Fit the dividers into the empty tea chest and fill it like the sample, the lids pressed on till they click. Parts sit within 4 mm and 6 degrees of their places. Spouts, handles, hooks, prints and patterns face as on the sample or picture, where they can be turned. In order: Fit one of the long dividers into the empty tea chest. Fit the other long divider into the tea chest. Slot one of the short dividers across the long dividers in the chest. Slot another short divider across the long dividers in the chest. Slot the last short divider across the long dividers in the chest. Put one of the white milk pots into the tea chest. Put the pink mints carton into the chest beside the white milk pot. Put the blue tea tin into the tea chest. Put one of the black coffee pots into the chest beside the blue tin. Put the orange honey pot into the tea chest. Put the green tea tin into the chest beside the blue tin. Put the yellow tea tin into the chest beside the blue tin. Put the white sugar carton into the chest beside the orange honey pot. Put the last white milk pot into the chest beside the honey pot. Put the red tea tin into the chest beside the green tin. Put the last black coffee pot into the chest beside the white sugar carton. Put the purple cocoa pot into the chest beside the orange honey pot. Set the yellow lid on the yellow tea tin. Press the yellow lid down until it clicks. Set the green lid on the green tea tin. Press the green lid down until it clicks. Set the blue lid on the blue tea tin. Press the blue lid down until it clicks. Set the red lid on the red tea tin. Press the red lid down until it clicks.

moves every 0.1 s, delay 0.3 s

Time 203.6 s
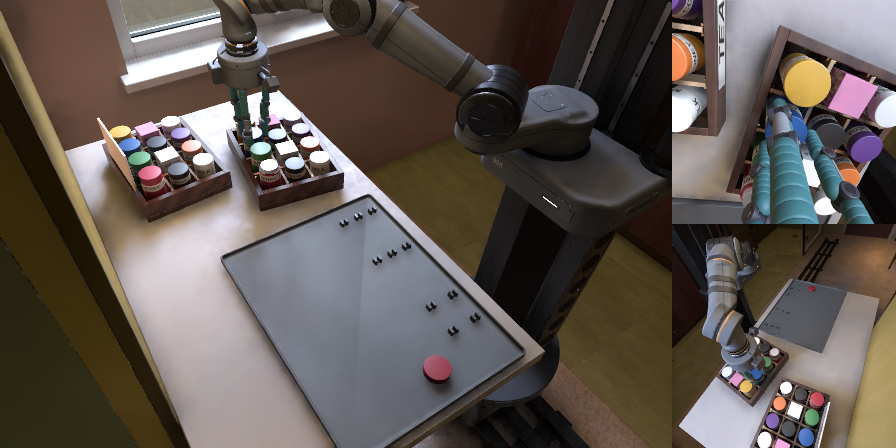C546 R452675486501600499506500600044e505591464

hold
R500499500
R500493500
R500486500
R500488500
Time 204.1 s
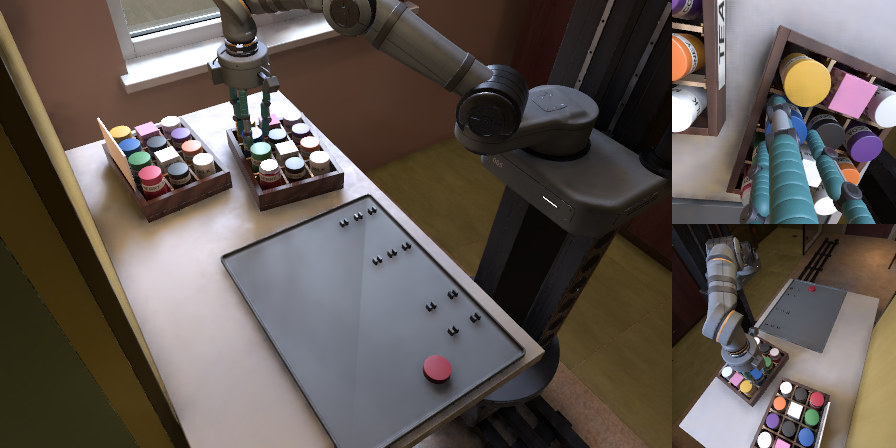C546 R452675486501600499506500600048e505591464

hold
hold
R499500500500500500472
hold
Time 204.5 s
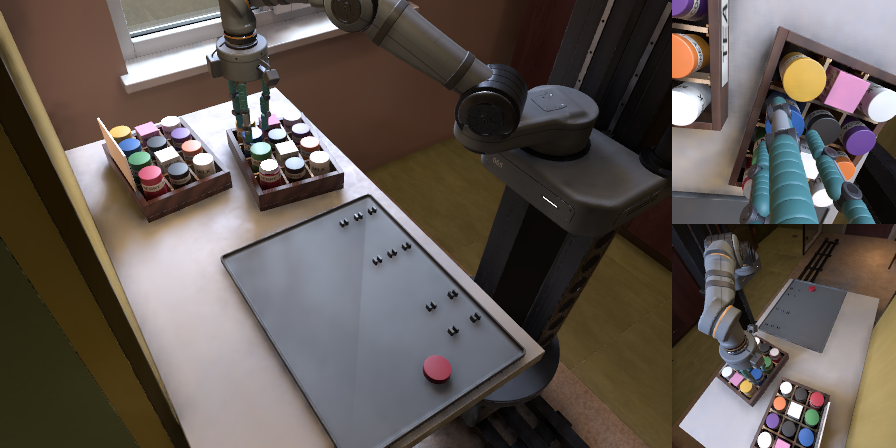C546 R452671486500600500506500600048e506589464

hold
hold
hold
hold
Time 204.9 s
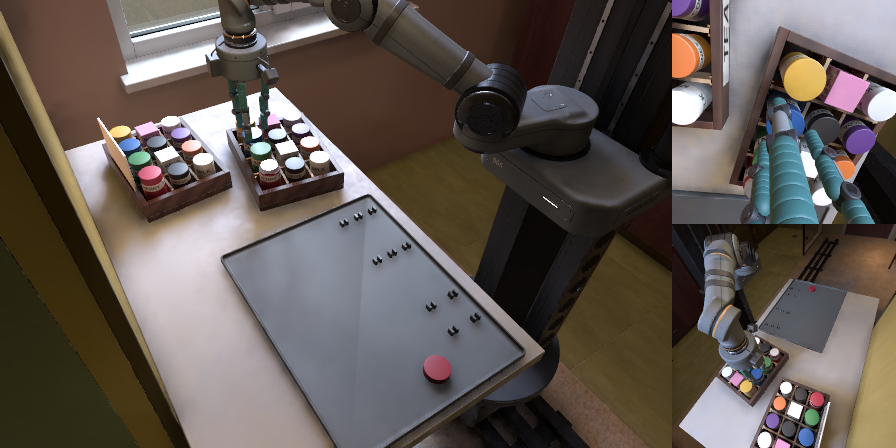C546 R452671486501600499506501600046e506589464

R500501500
R500504500
R500507500
R500509500
